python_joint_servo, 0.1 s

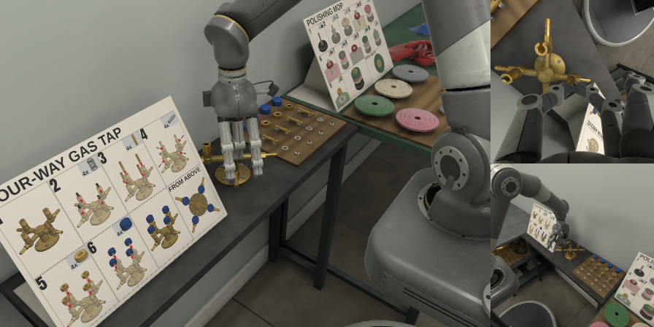R joints 31 28 40 111 -36 59 -138, 545 23 126, -4 4 -100, -78 63 6, 5, tips 0 -14 176, 30 98 175, 0 14 177, -30 98 175. Torso joints 700. Base. Camera 8 666 727, 49 -62 -61, -79 -62 0
arm.servo_j([0.546, 0.491, 0.695, 1.939, -0.624, 1.035, -2.417])
arm.gripper.move(0.005)
arm.move_thumb(0.000, -0.014, 0.176)
arm.move_index(0.030, 0.098, 0.175)
arm.move_middle(0.000, 0.014, 0.177)
arm.move_ring(-0.030, 0.098, 0.175)
torso.move(0.700)
base.move(0.000, 0.000, 0.000)

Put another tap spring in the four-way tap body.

arm.move_thumb(0.000, -0.015, 0.176)
arm.move_index(0.030, 0.098, 0.176)
arm.move_middle(0.000, 0.015, 0.177)
arm.move_ring(-0.030, 0.098, 0.176)
base.move(0.000, 0.000, -0.001)
